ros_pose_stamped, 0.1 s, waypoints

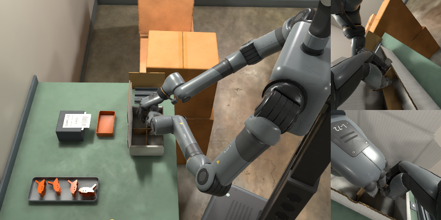R 585 54 46, -5 30 -95, 88 47 10, 14, tips 17 31 124, 25 62 124, 6 62 124, -13 40 67. L 538 92 45, 31 9 -95, -40 92 -5, 15, tips 16 -31 124, 25 -62 124, 6 -63 125, -13 -40 66. Base. Camera 83 944 1332, 27 -58 -77, -89 -45 3
right_pose: {position: {x: 0.5847, y: 0.0541, z: 0.0459}, orientation: {x: -0.503, y: -0.851, z: -0.118, w: 0.097}}
right_gripper: {position: 0.0145}
right_thumb: {thumb_x: 0.0169, thumb_y: 0.0312, thumb_z: 0.1236}
right_index: {index_x: 0.0249, index_y: 0.0623, index_z: 0.1244}
right_middle: {middle_x: 0.0056, middle_y: 0.0620, middle_z: 0.1240}
right_ring: {ring_x: -0.0131, ring_y: 0.0403, ring_z: 0.0666}
left_pose: {position: {x: 0.5382, y: 0.0920, z: 0.0446}, orientation: {x: -0.204, y: 0.965, z: 0.010, w: 0.164}}
left_gripper: {position: 0.0149}
left_thumb: {thumb_x: 0.0162, thumb_y: -0.0312, thumb_z: 0.1238}
left_index: {index_x: 0.0249, index_y: -0.0625, index_z: 0.1244}
left_middle: {middle_x: 0.0056, middle_y: -0.0627, middle_z: 0.1248}
left_ring: {ring_x: -0.0131, ring_y: -0.0401, ring_z: 0.0663}
base: {forward: 0.0000, left: 0.0000, turn_left: 0.000}

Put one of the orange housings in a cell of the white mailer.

right_pose: {position: {x: 0.5937, y: 0.0363, z: 0.1059}, orientation: {x: -0.503, y: -0.850, z: -0.118, w: 0.097}}
right_thumb: {thumb_x: 0.0170, thumb_y: 0.0312, thumb_z: 0.1236}
right_index: {index_x: 0.0253, index_y: 0.0617, index_z: 0.1244}
right_middle: {middle_x: 0.0056, middle_y: 0.0617, middle_z: 0.1240}
right_ring: {ring_x: -0.0133, ring_y: 0.0400, ring_z: 0.0660}
left_pose: {position: {x: 0.5024, y: 0.0963, z: 0.0946}, orientation: {x: -0.204, y: 0.965, z: 0.010, w: 0.164}}
left_gripper: {position: 0.0155}
left_thumb: {thumb_x: 0.0163, thumb_y: -0.0311, thumb_z: 0.1238}
left_index: {index_x: 0.0254, index_y: -0.0622, index_z: 0.1245}
left_middle: {middle_x: 0.0056, middle_y: -0.0624, middle_z: 0.1248}
left_ring: {ring_x: -0.0131, ring_y: -0.0401, ring_z: 0.0666}
